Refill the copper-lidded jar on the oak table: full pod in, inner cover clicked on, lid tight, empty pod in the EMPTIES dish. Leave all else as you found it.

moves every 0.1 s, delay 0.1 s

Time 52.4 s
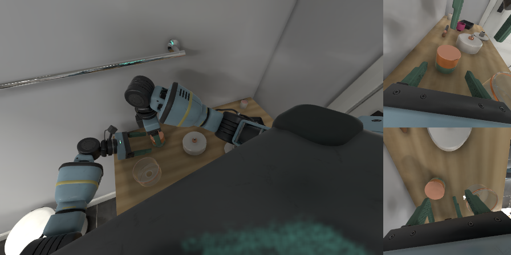C551 R465617332500600500539500408079e536591322 L451636336582539541545500411086e425607238 E470552

R497511508500505500500 L513508508
R497513510500506500500 L513508509
R496514510500506500500 L514508508
R496514511500506500500 L513508506
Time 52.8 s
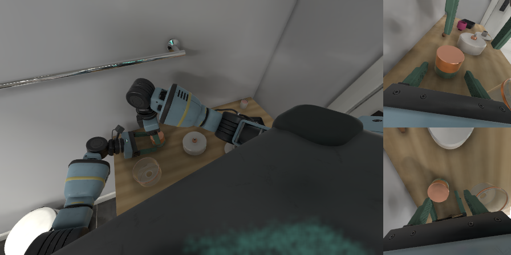C551 R464622335500600500532500405075e536591322 L457639339582539541545500411085e429606242 E470552

R496514511500506501500 L512507505
R496513510500506501500 L511506505
R496511508500505500500 L508505504
R497508506500504500500 L505502503
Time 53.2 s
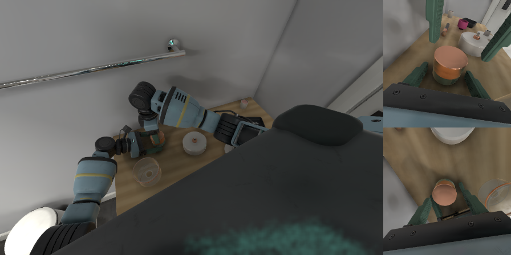C551 R462628340500600499524500403075e535591321 L462642341582539541545500411085e432605244 E470552

R499504503 L502501501
hold
hold
L500500500500500500460
